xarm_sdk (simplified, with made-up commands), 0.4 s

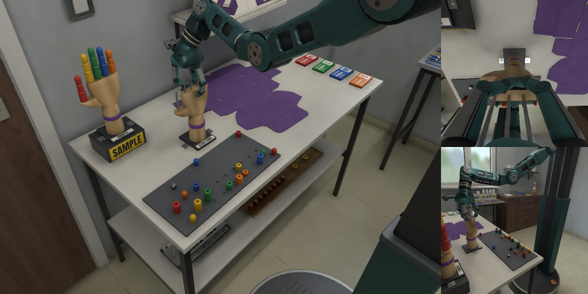R 635 -11 200, 0 -1 -100, -44 -90 1, 15, tips 0 -5 150, 5 3 151, -31 18 151. Base. Camera -147 542 790, 57 -49 -66, -66 -75 -1
arm.set_servo_cartesian([635.0, -11.5, 200.4, 179.3, -0.4, -26.0])
arm.set_gripper_position(85)
arm.move_thumb(0.0, -5.4, 150.3)
arm.move_index(5.3, 3.1, 150.9)
arm.move_middle(-30.7, 17.7, 151.0)
base.move(0.0, 0.0, 0.0)

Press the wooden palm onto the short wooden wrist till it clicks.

arm.set_servo_cartesian([635.1, -11.6, 189.5, 179.0, 0.1, -26.1])
arm.set_gripper_position(45)
arm.move_thumb(0.0, 11.6, 138.3)
arm.move_index(-18.7, -10.9, 129.8)
arm.move_middle(-0.8, 0.8, 136.7)
base.move(0.1, 0.0, 0.0)
